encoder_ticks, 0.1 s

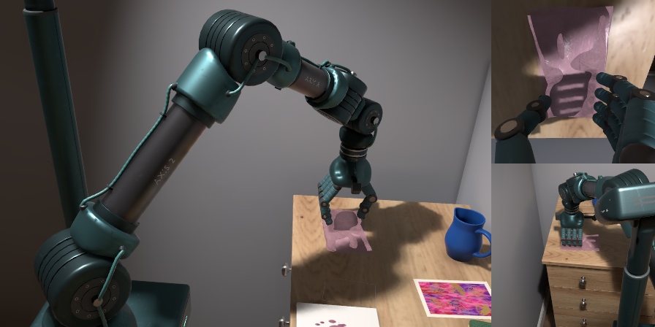R joints -40 38 90 -1 54 -142, 485 399 886, -3 0 -100, -100 -5 3, 60, tips 0 -41 145, 35 38 147, 12 38 147, -12 38 146, -35 38 146. Camera 343 -604 1532, -8 88 -47, 100 10 1
1590,2479,3071,2034,2657,437,60,0,-41,145,35,38,147,12,38,147,-12,38,146,-35,38,146

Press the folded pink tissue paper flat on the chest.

1580,2501,3060,2031,2644,449,60,0,-41,145,35,38,147,12,38,147,-12,38,146,-35,38,146
